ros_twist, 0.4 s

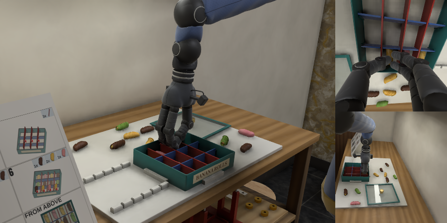R 676 -88 54, 0 10 -99, -3 99 10, 0, tips 0 -11 175, 15 10 177, -15 9 177. Base. Camera -30 718 533, 63 -69 -34, -72 -69 5

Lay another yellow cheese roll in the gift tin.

twist: {linear: {x: 0.000, y: -0.001, z: -0.001}, angular: {x: 0.00, y: 0.00, z: 0.00}}
gripper: {position: 0.020}
thumb: {thumb_x: 0.000, thumb_y: -0.014, thumb_z: 0.004}
index: {index_x: 0.000, index_y: 0.013, index_z: 0.003}
middle: {middle_x: 0.000, middle_y: 0.013, middle_z: 0.006}
cmd_vel: {linear: {x: 0.000, y: 0.000}, angular: {z: 0.000}}
